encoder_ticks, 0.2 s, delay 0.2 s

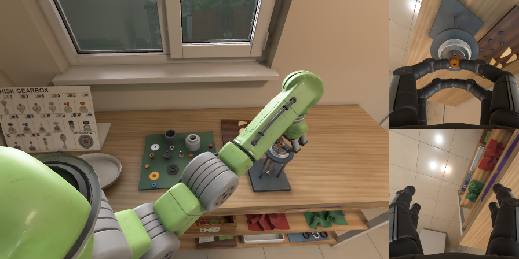R joints 30 0 95 23 108 162 28, 473 -426 185, 0 0 -100, 64 77 0, 126, tips 18 -74 147, 18 74 147, -18 74 147, -18 -74 147. L joints -23 25 69 26 49 -131 -47, 618 -42 213, 23 -12 -97, 48 88 0, 11, tips 19 14 130, 18 -13 130, -18 -6 130, -18 6 130. Torso joints 700. Base. Head 28 46. Camera 105 36 709, 61 33 -72, 47 -88 0
2392,2048,3127,2308,3276,3887,2362,126,18,-74,147,18,74,147,-18,74,147,-18,-74,147,1782,2331,2829,2341,2607,556,1514,11,19,14,130,18,-13,130,-18,-6,130,-18,6,130,700,0,0,2048,2367,2569

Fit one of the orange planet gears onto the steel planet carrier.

2392,2048,3127,2308,3276,3887,2362,126,18,-74,147,18,74,147,-18,74,147,-18,-74,147,1781,2313,2820,2356,2594,575,1502,0,19,9,128,18,-5,126,-18,0,126,-18,-1,126,700,0,0,2048,2367,2569
